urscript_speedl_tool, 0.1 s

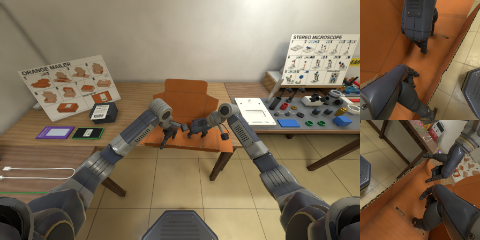R 89 584 405, -1 99 15, -100 -1 -4, 33, tips 12 15 124, 16 82 125, 6 43 70, -10 41 63, -21 40 57. L -58 564 362, -25 91 -32, -47 -41 -79, 69, tips 16 14 122, 15 -98 126, 6 -43 74, -10 -40 66, -21 -39 59. Base. Head 0 48. Camera 1361, 0 74 67, 100 0 0

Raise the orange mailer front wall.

speedl(in_tool([0.000, 0.000, 0.000, 0.00, 0.00, 0.00]), a=5) # right
rq_move(176) # right
set_thumb([0.000, 0.000, 0.000]) # right
set_index([0.000, 0.000, 0.000]) # right
set_middle([0.000, 0.000, 0.000]) # right
set_ring([0.000, 0.000, 0.000]) # right
set_little([0.000, 0.000, 0.000]) # right
speedl(in_tool([0.001, -0.003, 0.012, -0.18, 0.06, 0.03]), a=5) # left
rq_move(113) # left
set_thumb([-0.001, -0.011, 0.001]) # left
set_index([0.000, 0.000, 0.000]) # left
set_middle([0.000, 0.000, 0.000]) # left
set_ring([0.000, 0.000, 0.000]) # left
set_little([0.000, 0.000, 0.000]) # left
set_base([0.000, 0.000, 0.00])
set_head([0.00, 0.00])
